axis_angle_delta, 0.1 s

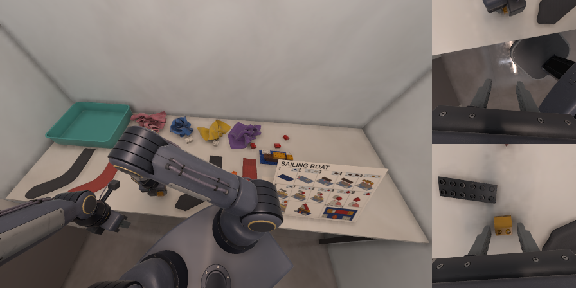R 399 65 30, -1 0 -100, -48 -88 0, 46. L 293 199 201, 0 0 -100, -80 -60 0, 44. Base. Head -33 55. Camera 34 -38 811, 49 -31 -82, -54 -84 0

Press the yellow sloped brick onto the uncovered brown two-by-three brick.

right position: 0.1 0.0 -1.1; rotation: 0.48 -0.88 -0.06 0.1
left position: 0.0 0.0 0.0
base: 0.0 0.0 0.0
head: 0.1 0.0
